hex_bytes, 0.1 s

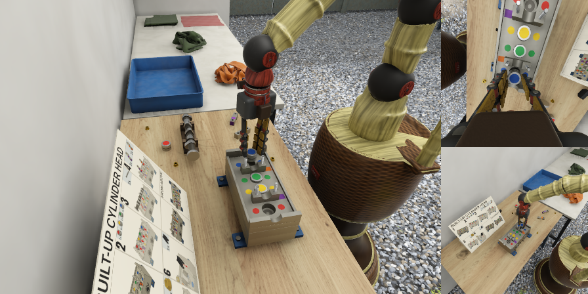R 96 508 627, 0 100 0, -90 0 -44, 34. Base. Camera 659, 1 63 78, 100 -1 0

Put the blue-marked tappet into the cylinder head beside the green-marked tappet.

7FD7FD80E800800800FFF800800800
